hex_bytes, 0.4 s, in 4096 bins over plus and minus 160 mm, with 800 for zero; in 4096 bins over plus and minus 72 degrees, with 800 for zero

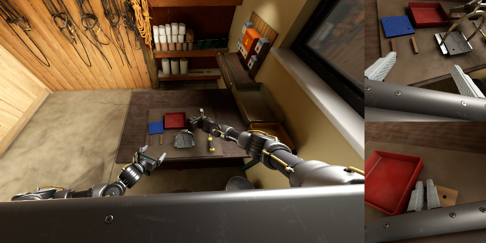R 69 770 556, -44 57 69, 85 0 53, 8. L -158 702 274, 31 57 76, 93 0 -38, 110. Base. Head -2 55. Camera 818, 0 82 57, 100 0 0

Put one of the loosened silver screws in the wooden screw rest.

7EF7FB811800800800FFF800800800800800800000800800800800800
